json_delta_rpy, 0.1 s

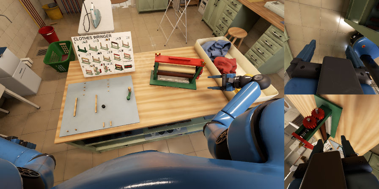R 476 -514 984, 59 48 -65, -76 6 -65, 56. L 321 669 797, 0 0 -100, 0 -100 0, 94. Base. Head -10 58. Camera 98 -12 1572, 52 -9 -85, -17 -99 0

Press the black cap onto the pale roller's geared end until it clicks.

{"right": {"position": {"x": -7.0, "y": 19.8, "z": 0.2}, "rotation": {"roll": -2.2, "pitch": -2.1, "yaw": 2.9}}}
